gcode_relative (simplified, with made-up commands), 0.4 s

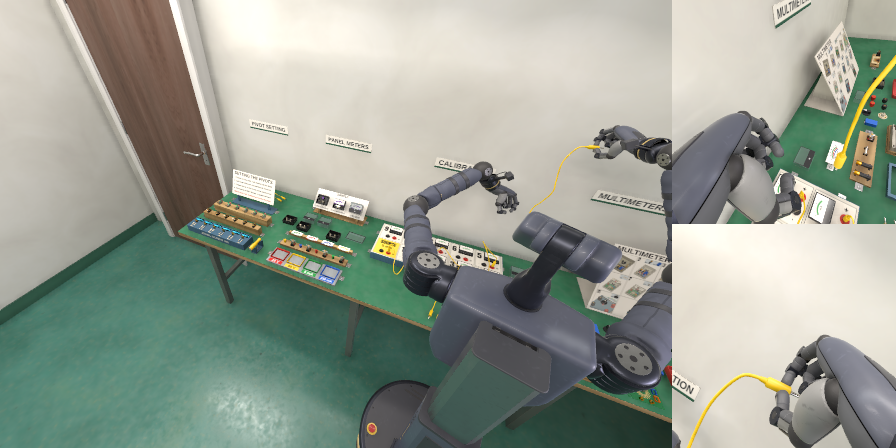R 634 -64 677, 49 44 -75, 72 29 63, 0, tips 19 36 106, 19 56 107, 7 45 63, -10 43 56, -22 42 51. L 642 64 351, -28 -41 -87, -83 56 0, 11, tips 18 -29 107, 17 -65 108, 6 -43 74, -10 -40 66, -22 -39 60. Base. Camera -522 150 1040, 64 42 -64, 56 -82 3

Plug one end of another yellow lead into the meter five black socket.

T2 G91 G1 X-24.5 Y-32.1 Z-17.2 A-1.0 B-1.4 C0.0 S10.9
